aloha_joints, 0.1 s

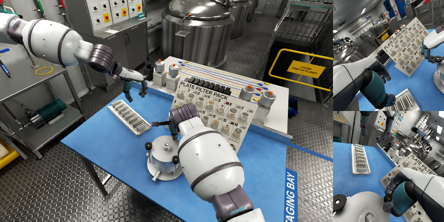R joints 114 67 -85 114 76 -58 22, 711 -271 161, 0 0 -100, 88 48 0, 25, tips 19 33 154, 31 78 155, 5 79 155. L joints 150 28 -118 105 81 -51 62, 755 -31 256, 0 0 -100, -94 35 0, 46, tips 22 -25 153, 30 -91 155, 6 -91 154. Torso joints 434. Base. Camera 243 -471 773, 65 34 -68, 48 -88 2
[2.611, 0.488, -2.057, 1.835, 1.415, -0.883, 1.090, 0.39, 0.022, -0.025, 0.153, 0.030, -0.091, 0.155, 0.006, -0.091, 0.154, 1.989, 1.177, -1.476, 1.992, 1.333, -1.004, 0.380, 0.21, 0.019, 0.033, 0.154, 0.031, 0.078, 0.155, 0.005, 0.079, 0.155, 0.434, 0.000, 0.000, 0.000]

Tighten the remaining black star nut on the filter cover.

[2.611, 0.488, -2.057, 1.836, 1.415, -0.883, 1.091, 0.39, 0.022, -0.025, 0.153, 0.030, -0.091, 0.155, 0.006, -0.091, 0.154, 2.006, 1.176, -1.460, 1.993, 1.348, -1.031, 0.383, 0.20, 0.019, 0.034, 0.153, 0.031, 0.078, 0.154, 0.005, 0.078, 0.155, 0.434, 0.000, 0.000, -0.001]
